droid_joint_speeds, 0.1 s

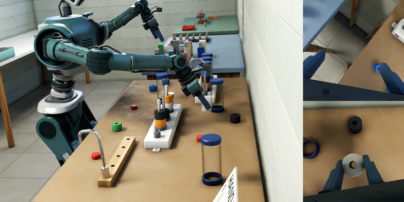R joints 85 41 -96 78 -106 52 28, 648 -226 77, 50 13 -86, 26 -97 0, 38. L joints 139 106 -112 121 -104 100 39, 345 504 234, 37 18 -91, 44 -90 0, 110. Torso joints 417. Base. Camera 753 -1750 588, -20 93 -30, 98 18 -8

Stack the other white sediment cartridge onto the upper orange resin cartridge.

[0.30, 0.39, 0.09, 0.80, -0.04, 0.41, 0.35, 0.74, 0.00, 0.00, 0.00, 0.00, 0.00, 0.00, 0.00, 0.00, 0.000, 0.000, 0.000, 0.00]
